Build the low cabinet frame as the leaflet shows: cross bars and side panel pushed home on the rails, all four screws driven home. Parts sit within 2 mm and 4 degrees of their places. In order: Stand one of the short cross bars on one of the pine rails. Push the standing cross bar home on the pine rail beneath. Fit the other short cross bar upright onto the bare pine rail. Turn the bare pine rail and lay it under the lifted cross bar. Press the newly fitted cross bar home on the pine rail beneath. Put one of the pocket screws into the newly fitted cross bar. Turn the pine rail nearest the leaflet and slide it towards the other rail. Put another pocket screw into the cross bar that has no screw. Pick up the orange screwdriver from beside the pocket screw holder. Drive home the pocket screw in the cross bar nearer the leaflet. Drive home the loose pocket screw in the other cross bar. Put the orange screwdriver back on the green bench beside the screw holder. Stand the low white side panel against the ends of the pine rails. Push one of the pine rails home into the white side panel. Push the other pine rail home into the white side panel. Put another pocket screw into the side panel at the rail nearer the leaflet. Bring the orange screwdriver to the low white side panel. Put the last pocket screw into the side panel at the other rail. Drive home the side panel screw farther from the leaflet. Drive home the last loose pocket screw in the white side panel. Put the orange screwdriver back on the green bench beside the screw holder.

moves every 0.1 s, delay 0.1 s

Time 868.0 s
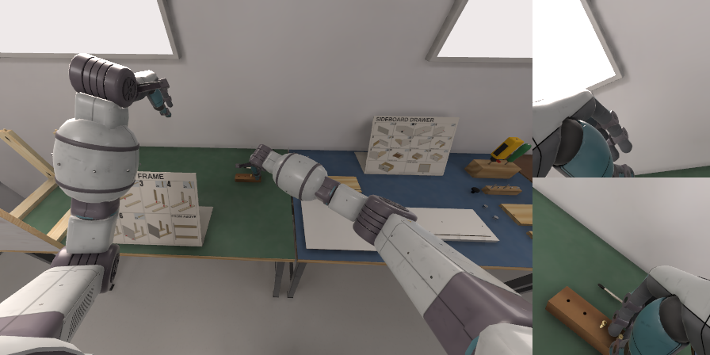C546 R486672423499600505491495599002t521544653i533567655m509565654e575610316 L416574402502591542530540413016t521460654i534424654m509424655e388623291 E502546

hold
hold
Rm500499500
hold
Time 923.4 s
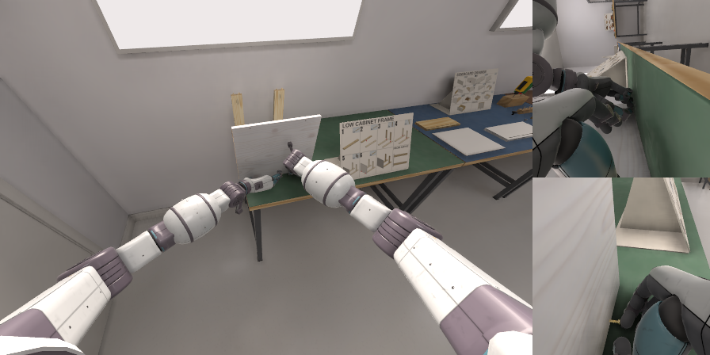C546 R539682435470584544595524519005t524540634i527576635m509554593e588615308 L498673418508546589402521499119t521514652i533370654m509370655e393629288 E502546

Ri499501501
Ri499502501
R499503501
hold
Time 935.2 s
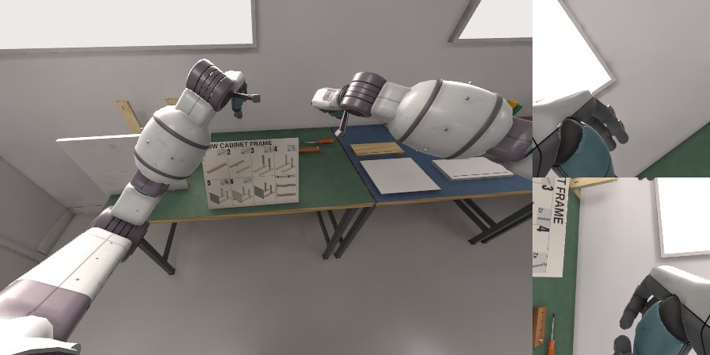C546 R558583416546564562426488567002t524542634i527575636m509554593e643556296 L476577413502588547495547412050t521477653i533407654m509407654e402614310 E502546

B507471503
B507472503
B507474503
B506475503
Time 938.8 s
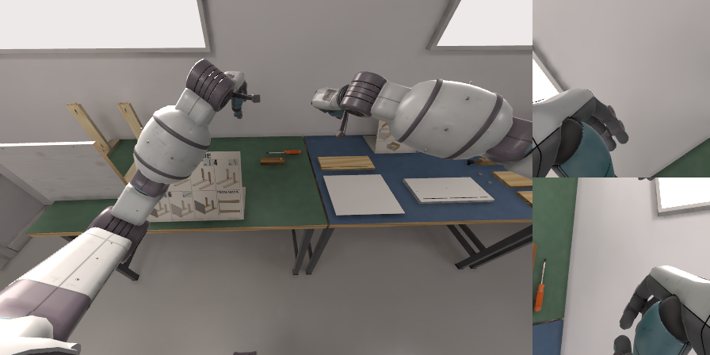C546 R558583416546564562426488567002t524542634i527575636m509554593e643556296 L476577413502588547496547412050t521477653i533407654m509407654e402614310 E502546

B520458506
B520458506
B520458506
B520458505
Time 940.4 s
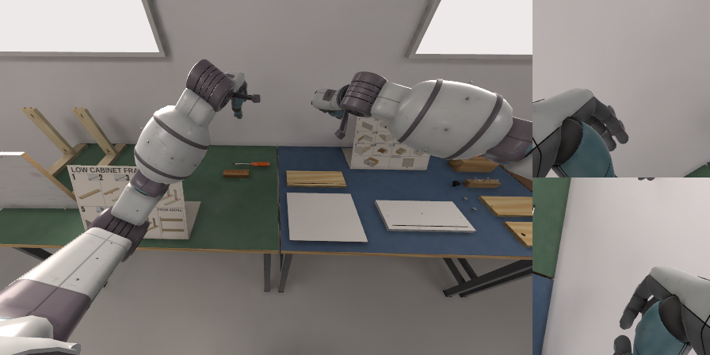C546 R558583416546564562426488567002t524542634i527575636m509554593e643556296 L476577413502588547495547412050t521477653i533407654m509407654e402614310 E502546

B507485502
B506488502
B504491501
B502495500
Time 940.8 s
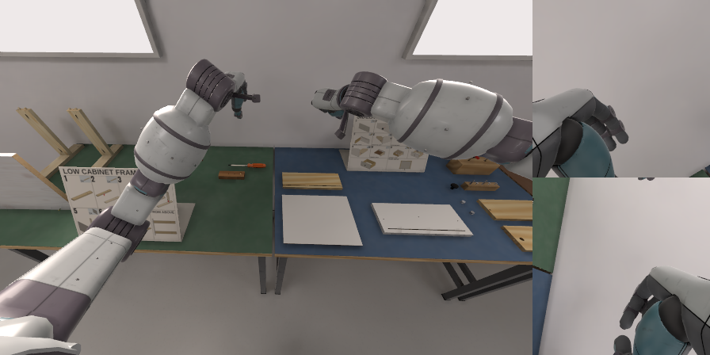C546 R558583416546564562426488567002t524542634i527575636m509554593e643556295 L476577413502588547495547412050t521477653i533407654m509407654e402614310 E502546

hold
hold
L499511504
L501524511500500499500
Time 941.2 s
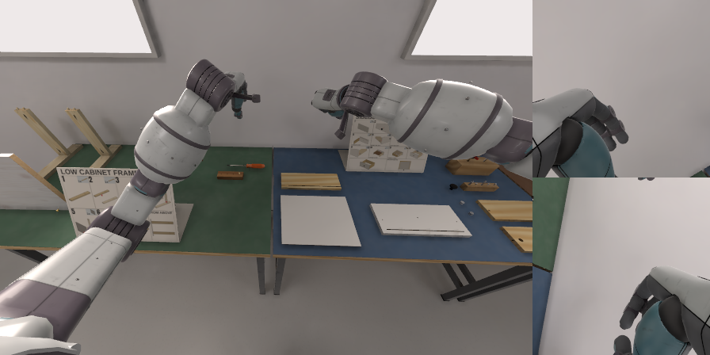C546 R558583416546564562426488567002t524542634i527575636m509554593e643556296 L476577413502588547495547412050t521477653i533407654m509407654e402614310 E502546

L503540518499500498500
L504546521498500498500
L503551523498500498500
L503552522497500499500e505512490
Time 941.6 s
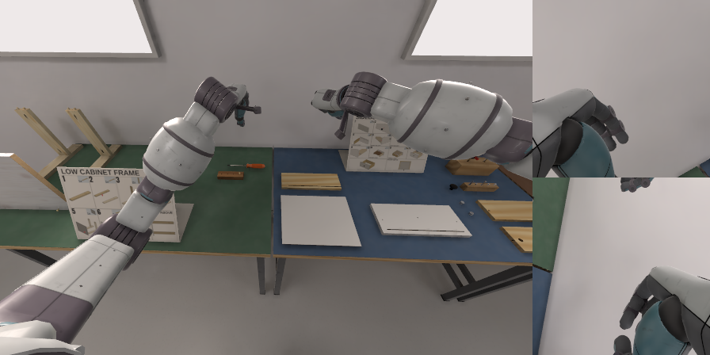C546 R558583416546564562426488567002t524542634i527575636m509554593e643556296 L477590419503589546496546411050t521477653i533407654m509407654e403619306 E502546

L503552522496500499500e506509494
L503551522496500500500e508507497
L504553522495500500500e511507499
L504552523494499500500
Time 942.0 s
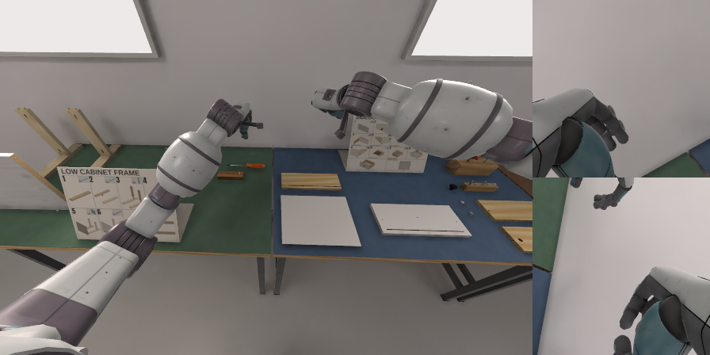C546 R558583416546564562426488567002t524542634i527575636m509554593e643556296 L478611428504591540497541409050t521477653i533407654m509407654e406623304 E502546

L504551523492499501500
L504551523491500501500
L504551523489500502500
L505551523488500502500
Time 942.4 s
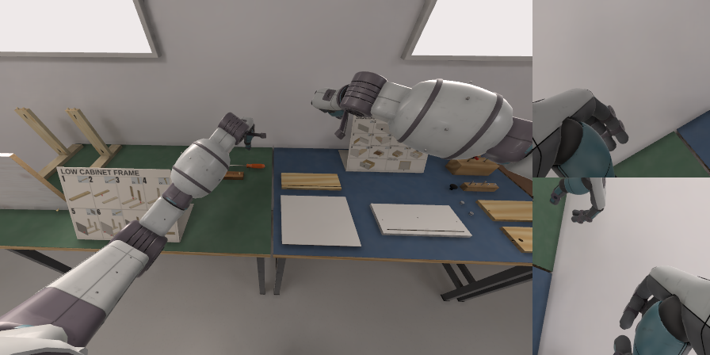C546 R558583416546564562426488567002t524542634i527575636m509554593e643556296 L480632436503595530497530405050t521477653i533407654m509407654e413624306 E502546

L505551524486501502500
L505550524485501501500e527481524
L504542521486501501500
L503531516488501500500
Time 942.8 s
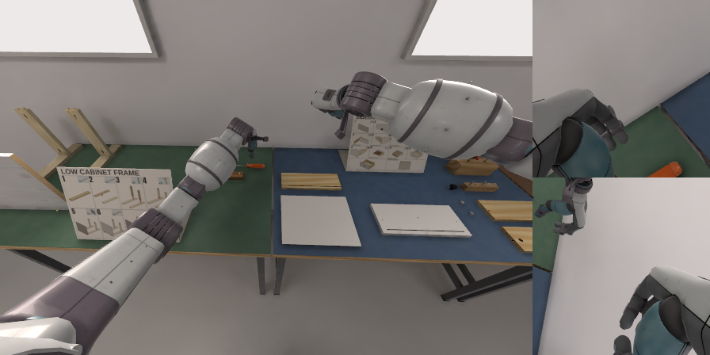C546 R558583416546564562426488567002t524542634i527575636m509554593e643556296 L482653445500599511495511401050t521477653i533407654m509406654e423619313 E502546

L502517509
L500505503498500500500
hold
hold
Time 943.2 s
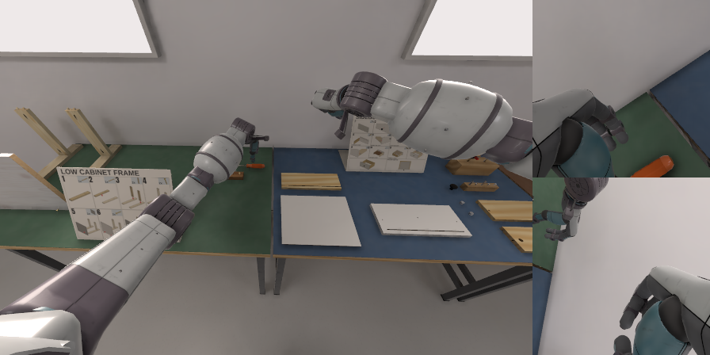C546 R558583416546564562426488567002t524542634i527575636m509554593e643556295 L482662448500600500494500400050t521477653i533407654m509407654e430614319 E502546

L500500500
L501508499500499500500t500497500i500503500m500503500
L501521497i500501500m500501500
L501530495500498500500t501491499i500504500m500504500
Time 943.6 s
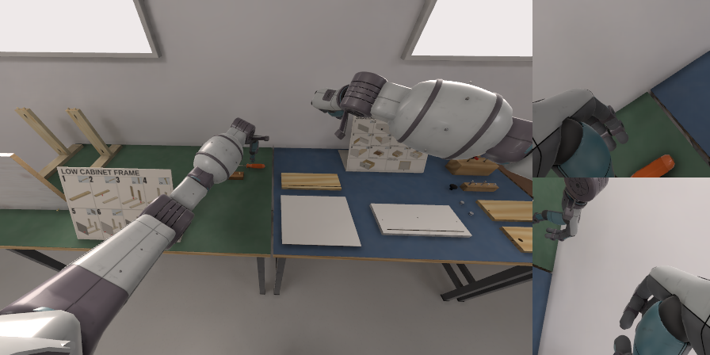C546 R558583416546564562426488567002t524542634i527575636m509554593e643556296 L482662449500600500495500400049t521477653i533407654m509407654e430614319 E502546

L500531497t500499500i500501500m500501500
L500524499t500496500i500502500m500502500
L500519500t499503500i500499500m500500501
L500514500t500502500
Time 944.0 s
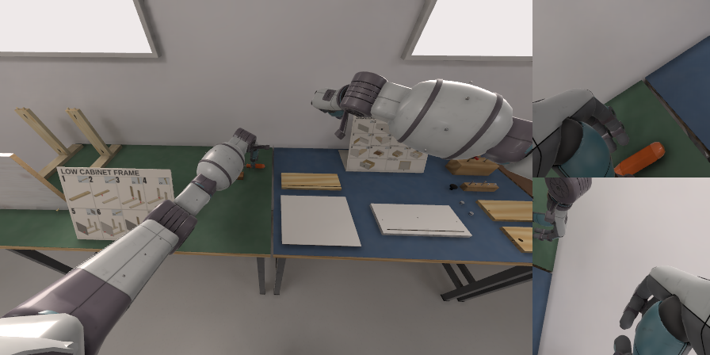C546 R558583416546564562426488567002t524542634i527575636m509554593e643556296 L483674447500600500497500400042t522472653i533410654m509410654e432617317 E502546

L500510500
L500507500
L500505500
L500503500
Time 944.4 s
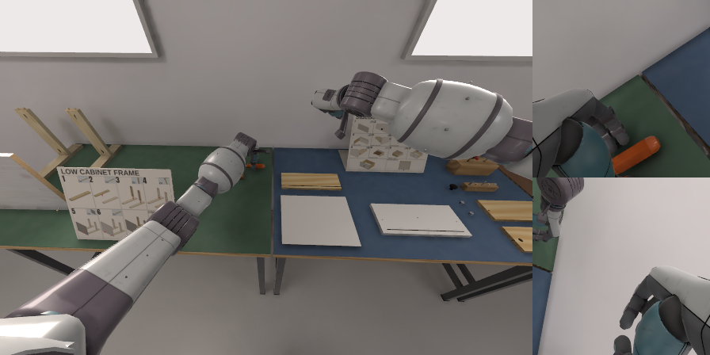C546 R558583416546564562426488567002t524542634i527575636m509554593e643556296 L483678447500600500497500400044t522474653i533409654m509410655e433618316 E502546

L500501500
hold
hold
L500501500m500500499
L500502500
L500502500
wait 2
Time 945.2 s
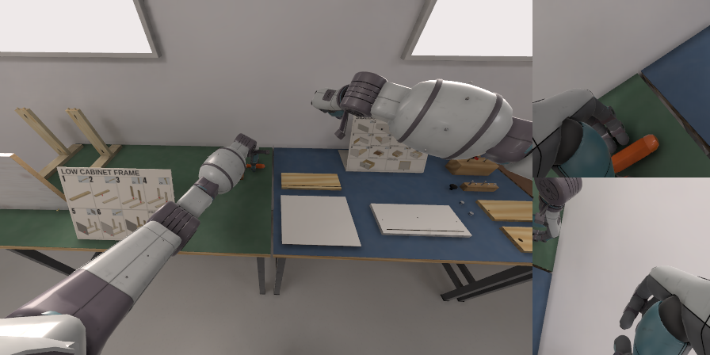C546 R558583416546564562426488567002t524542634i527575636m509554593e643556296 L483679447500600500497500400044t522474653i533409654m509410654e434618316 E502546

L500501500
L500500500t500496500i500502500m500502500
Lt501490499i500505499m500505499
Lt501482497i499509499m500508498
Lt501481496i499510499m500509498
Lt501485496i499508498m500508498
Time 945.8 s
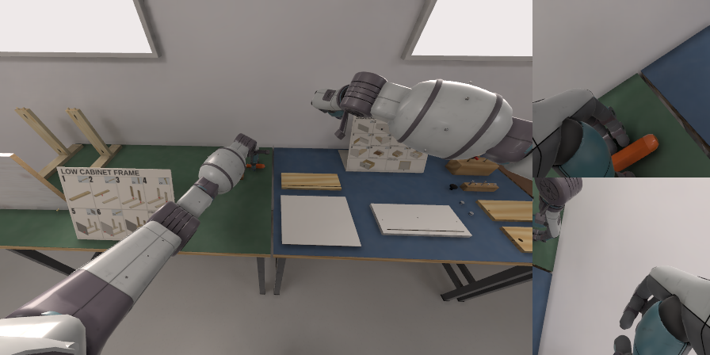C546 R558583416546564562426488567002t524542634i527575636m509554593e643556296 L483679447500600500497500400031t522465652i533414654m509414653e434618316 E502546

L500499500t501489497i500508498m500508498
Lt501489497
Lt501488497m500507499
Lt501486496i499507499m500507499
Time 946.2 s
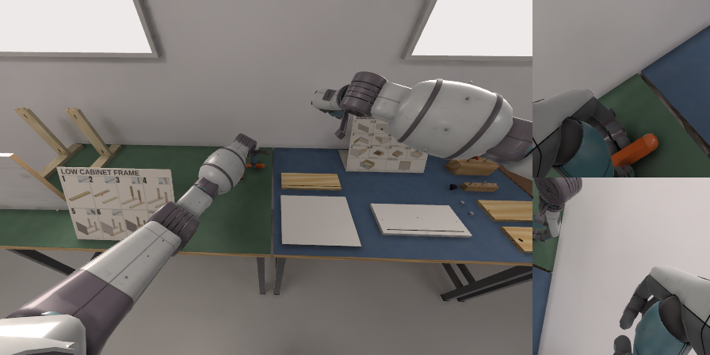C546 R558583416546564562426488567002t524542634i527575636m509554593e643556296 L483679447500600500497500400021t523460651i533418653m509418652e434618316 E502546

Li499507499
Lt501485496i499508499m499508498
hold
L500499500
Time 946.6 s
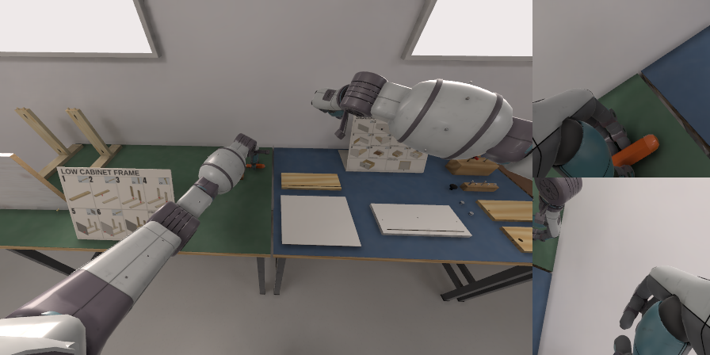C546 R558583416546564562426488567002t524542634i527575636m509554593e643556296 L483679447500600500497500400021t523460651i533419654m509419653e434618316 E502546

L500496500t501483495i499509498m500509497
L500491500
L500486500
L499480500
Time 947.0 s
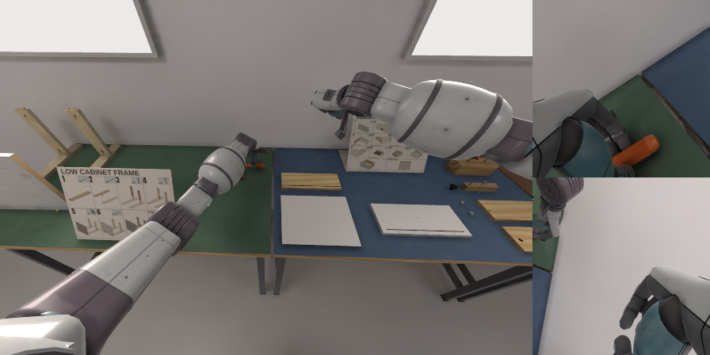C546 R558583416546564562426488567002t524542634i527575636m509554593e643556296 L483677447500600500497500400020t522460652i533420654m509420653e433618316 E502546

L500474500
L500468501e491492505
L501465500
L500472500
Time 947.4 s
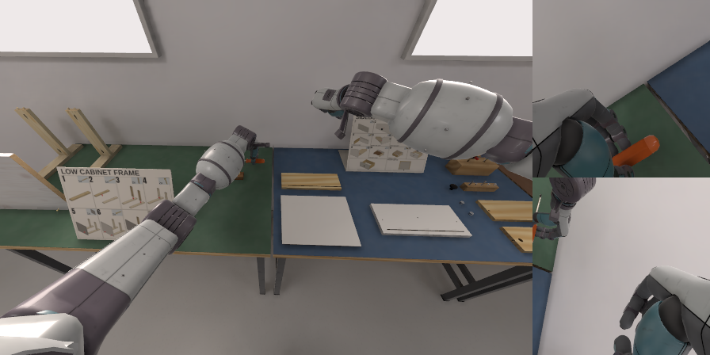C546 R558583416546564562426488567002t524542634i527575636m509554593e643556296 L483667447500600501497501400020t522460652i533420654m509420653e431616317 E502546

L500485500
hold
hold
L500499500
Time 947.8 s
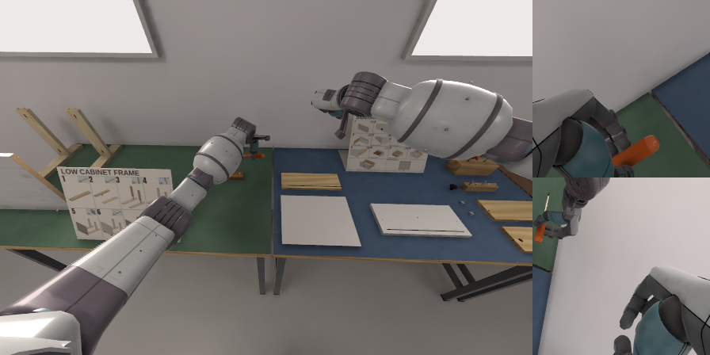C546 R558583416546564562426488567002t524542634i527575636m509554593e643556296 L483660447500600500497500400020t522460652i533420654m509420653e429614318 E502546

L500497499500501500500
L498489496501505503500
R499501500 L495479492503509507500
R491508501500499501500 L492465488504515510500
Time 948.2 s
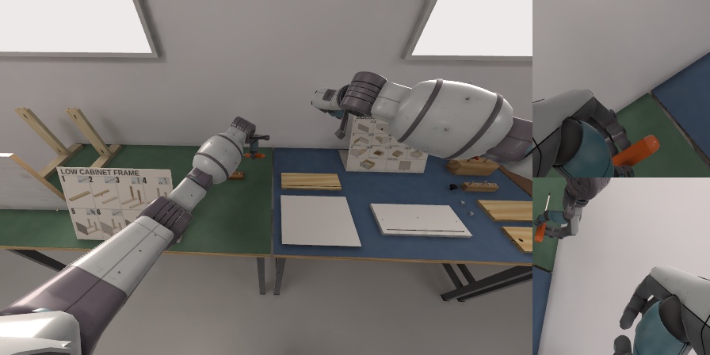C546 R558583416546564562426488567002t524542634i527575636m509554593e643556295 L482659447499600501494501400020t522460652i533420654m509420653e428614318 E502546

R481517502500497502500 L489456484504520512500
R470527504500496502500 L486450483504524511500
R463533506500495502500 L484449482503525510500
R458537507500495501500e478520518 L482450482503526508500e458480499
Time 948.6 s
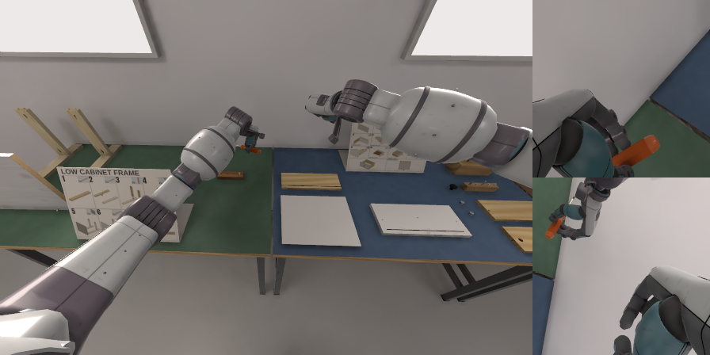C546 R551589417542565563425486564002t524542634i527575636m509554593e640559298 L478642441485598510469505405020t522460652i533420654m509420653e416612317 E502546

R458538507500495501500e477520518 L481452481502526506500
R459537506500495501500e475522517 L479452481502526504500
R459538506500496501500e474525516 L478453480503526503500
R459537506500497501500e472525517 L477455480504527503500
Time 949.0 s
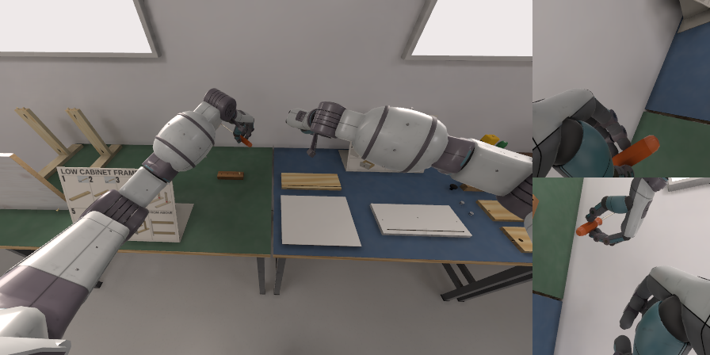C546 R534604420537566566421486559002t524542634i527575636m509554593e631568306 L470623434480596521437504422020t522460652i533420654m509420653e400604316 E502546

R458538506501497500500e470525516 L476457479504527502500
R457538505501497500500e468525515 L476459480504527501500
R458536505501498499500 L475459480505526501500
R458536505 L475462480506526501500
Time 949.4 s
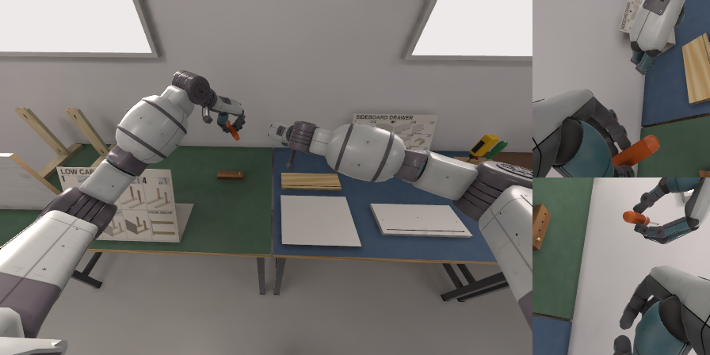C546 R517619422534566567418485556002t524542634i527575636m509554593e618578312 L461605427487593534413506451020t522460652i533420654m509420653e385597312 E502546

R458538505501499499500 L474464479506526501500
R457537505e460525511 L473465480507526500500
R457537505502499499500e459524510 L472466480507526500500
R457537505502500498500e457524508 L472468481507526500500t502483495
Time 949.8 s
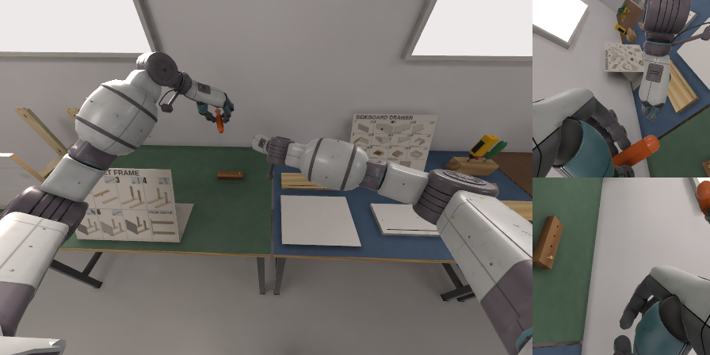C546 R500634425534565568418486555002t524542634i527575636m509554593e603588318 L452590419499589546401507485020t522460652i533420654m509420653e374591307 E502546

R457538504502500498500e455525506 L473469482507525499500
R457536504503500497500e453524504 L477474485506521499500
R457537504504500497500e451523502 L483480489504516499500
R457538504505500496500e449523500 L490490494502509499500
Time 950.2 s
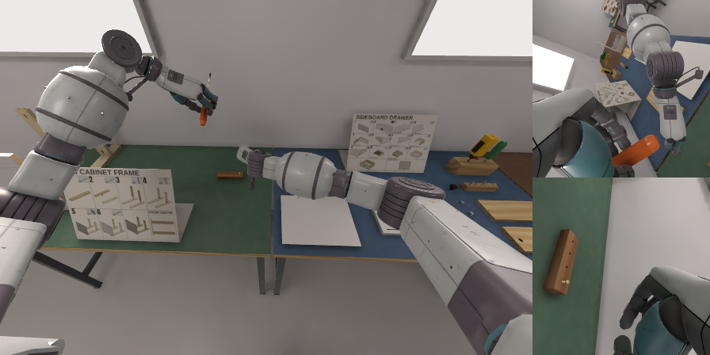C546 R483649427536563569417487555002t524542634i527575636m509554593e585598321 L442578412517583553402507519020t523460652i533420654m509420653e368587304 E502546

R459537504505499496500e450521499
R464531503505499496500e456517498
R473524503504499497500
R486512502
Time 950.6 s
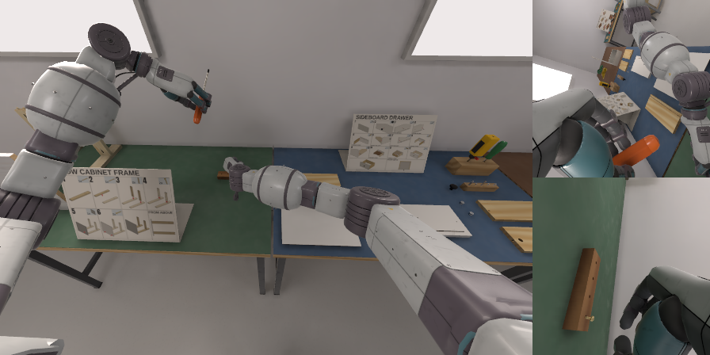C546 R467663429539556573416488554002t524542634i527575636m509554593e565606320 L440576410522582553404508527020t523460652i533420654m509420653e367586304 E502546

L501499499
hold
R501500500
hold
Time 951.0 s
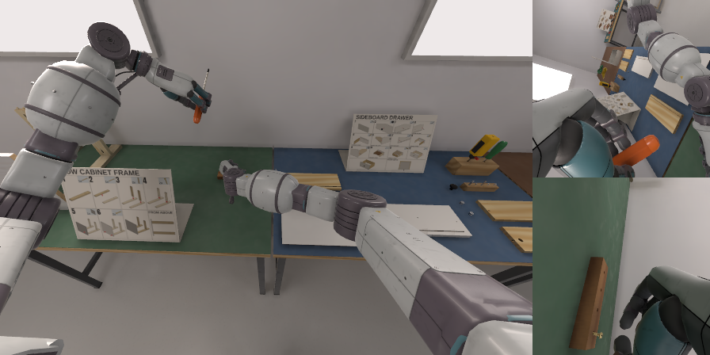C546 R463666429539554574416488553002t524542634i527575636m509554593e560607320 L440575410522582553404508527020t523460652i533420654m509420653e367586304 E502546

hold
hold
R500499501 L499500500
R500499502
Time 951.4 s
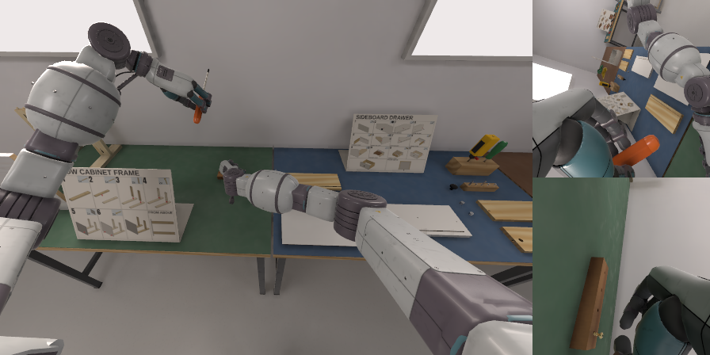C546 R463666429539554574416488553002t524542634i527575636m509554593e560607320 L440576410522582553404508527020t523460652i533420654m509420653e367586304 E502546

hold
R500500500
hold
hold
R502504498t500499500i500501500
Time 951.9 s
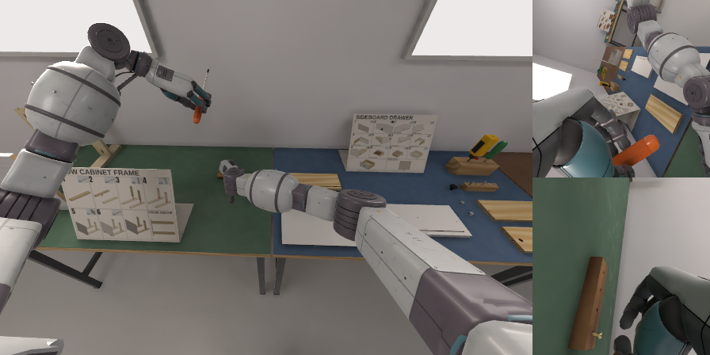C546 R463666430539554574416488553002t524542634i527575636m509554593e560607320 L440576410522582553404508527020t523460652i533420654m509420653e367586304 E502546

R504509496
R504512496
R501511499
R499510500
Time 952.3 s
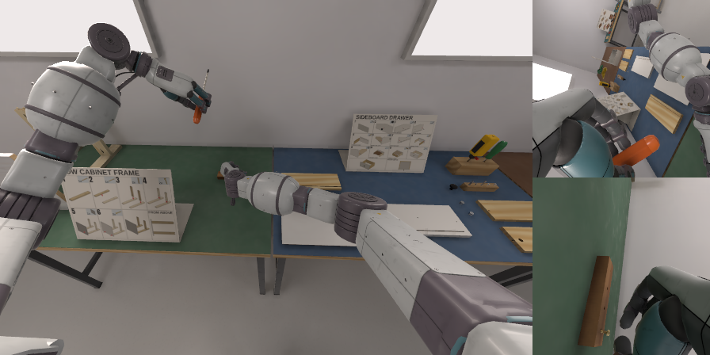C546 R464669429539554574416488553003t524541634i527576636m509554593e560609319 L440576410522582553404508527020t523460652i533420654m509420653e367586304 E502546

R499511500 L500500500
R500510500
R501508500
R500506500
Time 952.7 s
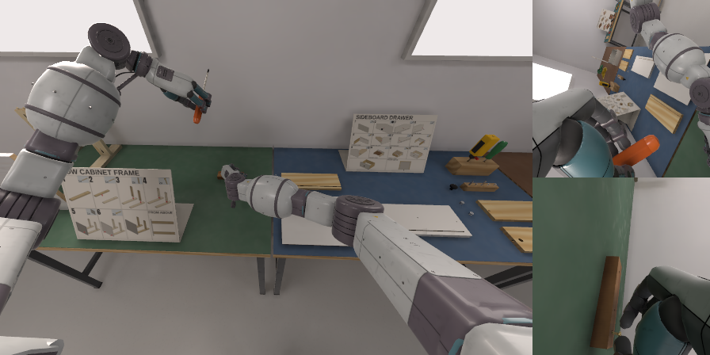C546 R464673429539554574416488553003t524541634i527576636m509554593e559611318 L440576410522582553404508527020t523460652i533420654m509420653e367586304 E502546

R501505500
R500503500
hold
Rt501499500
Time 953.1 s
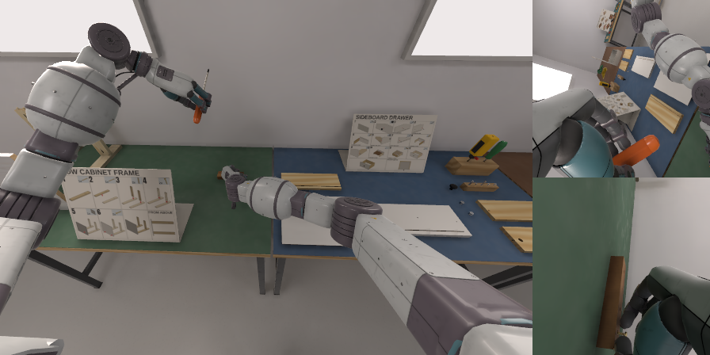C546 R464675429539554574416488553003t523541633i527576636m509554593e558612317 L440576410522582553404508527020t523460652i533420654m509420653e367586304 E502546

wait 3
Rt502501501i500498500
R500500500t501504501i500495500
hold
Rt501504500i500495500
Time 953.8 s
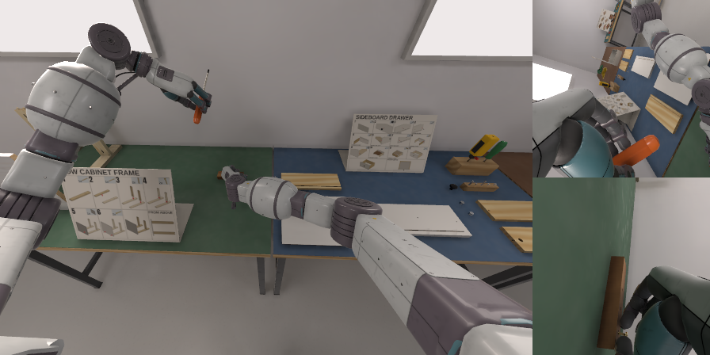C546 R464675429539554574416488553002t523542633i527574636m509554593e558612317 L440576410522582553404508527020t523460652i533420654m509420653e367586304 E502546

Rt501504500i501494500
hold
Rt501504500i501494499
Rt500504500
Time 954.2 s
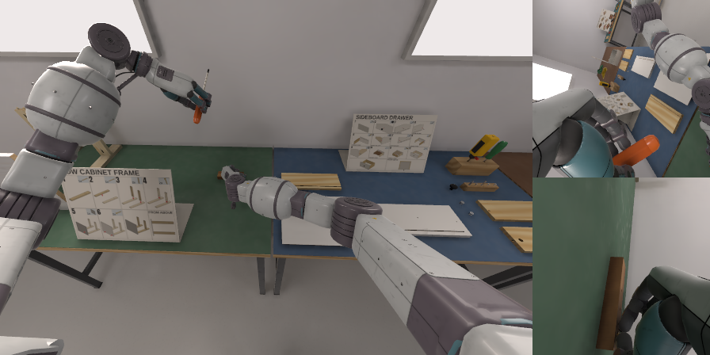C546 R464675429539554574416488553000t524547634i527569636m509554593e558612317 L440576410522582553404508527020t523460652i533420654m509420653e367586304 E502546

Rt500501500i500499499
Rt500501498i500497498m500500499
Rt501502497i501495497m500499496
hold
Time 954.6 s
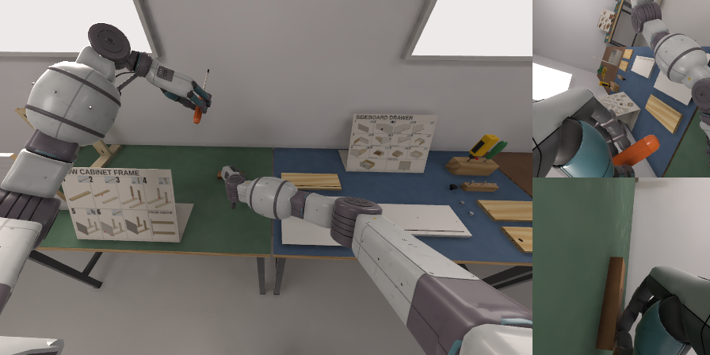C546 R464675429539554574416488553000t524548634i527568636m509554593e558612317 L440576410522582553404508527020t523460652i533420654m509420653e367586304 E502546

Rm500500496
Rm500500496
Rm500500496
Rm500500496
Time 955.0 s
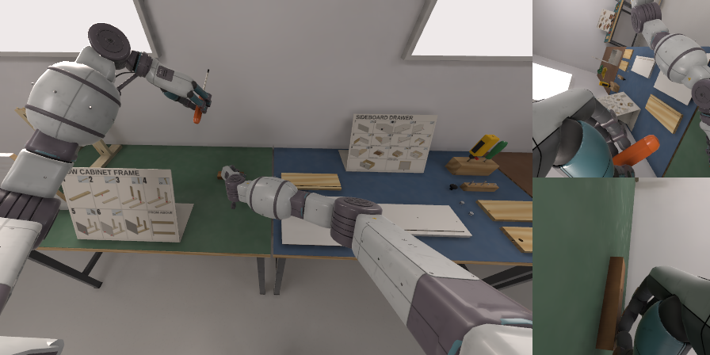C546 R464675429539554574416488553000t525548633i527568636m509554588e558612317 L440576410522582553404508527020t523460652i533420654m509420653e367586304 E502546

R501501500
R501499500t500503499m500500497
R502497500
R502494501m500501497e503495503
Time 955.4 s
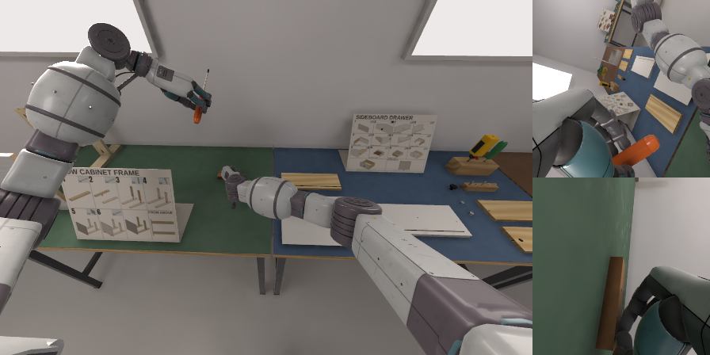C546 R464675429539554574416488553000t525548633i527568636m509554584e558612317 L440576410522582553404508527020t523460652i533420654m509420653e367586304 E502546

R502492502e503494504
R502491502e503494503
R502494500500500500500i500497499e503497502
R501492501t500502498i500498499m500500502
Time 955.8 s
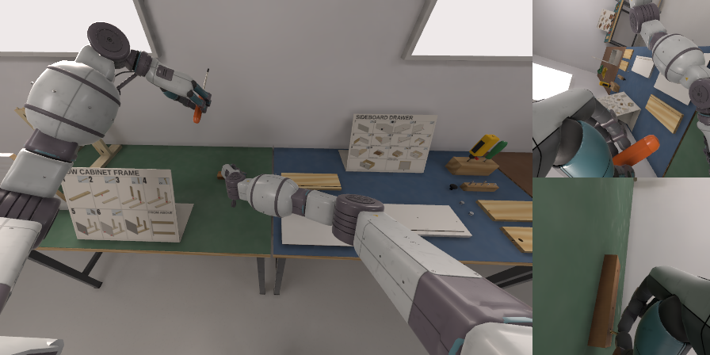C546 R464672429539554574416488553000t524547634i528567636m509555581e559610318 L440576410522582553404508527020t523460652i533420654m509420653e367586304 E502546

R501491502m500500503
R501490502m500500503
R500489501i500498499m500500502
R500487500t500501500m500500502
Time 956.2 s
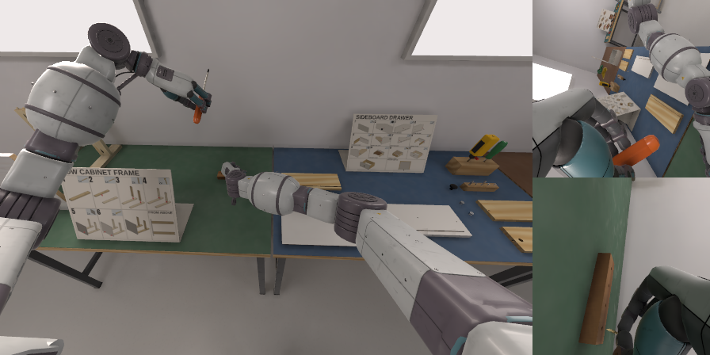C546 R465669430539554575416488553000t524548632i528566635m509555583e560608319 L440576410522582553404508527020t523460652i533420654m509420653e367586304 E502546

R499486499 L500500500
R500485500
R500488500 Lt501482494m499508498
hold
